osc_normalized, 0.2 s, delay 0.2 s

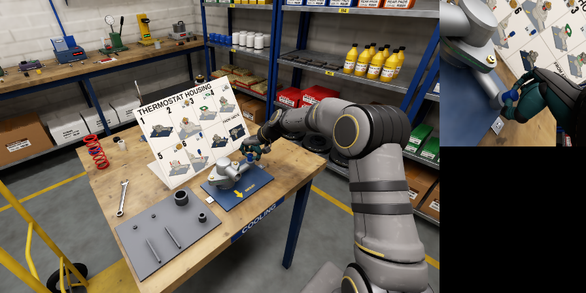R 555 -213 42, 2 -2 -100, 98 19 1, 8, tips 15 24 90, 16 53 92, 6 38 53. Base. Camera 96 263 583, 65 -48 -59, -63 -78 -6

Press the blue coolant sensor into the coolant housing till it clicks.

[-0.002, -0.004, 0.006, 0.000, 0.000, 0.000, 1.00, 0.000, 0.000, 0.000, 0.001, -0.003, 0.009, 0.000, 0.000, 0.000, 0.000, 0.000, 0.000]
